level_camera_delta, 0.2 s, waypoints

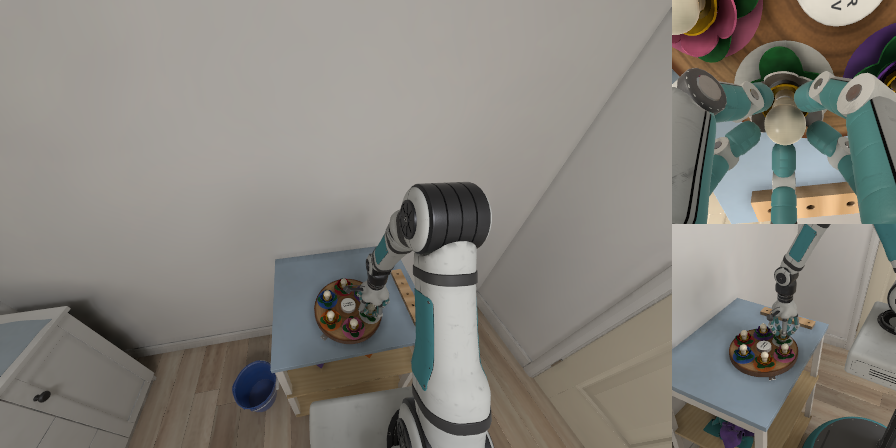R 138 798 470, 0 100 0, 79 -1 61, 34, tips 0 -25 146, 24 -7 147, 15 20 147, -15 21 147, -24 -8 146. Base. Camera 873, 0 63 77, 100 0 0

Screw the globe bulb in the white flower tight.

R500500500500449500499t500501500i500500499m499500500r500500500l500500500 B500500500
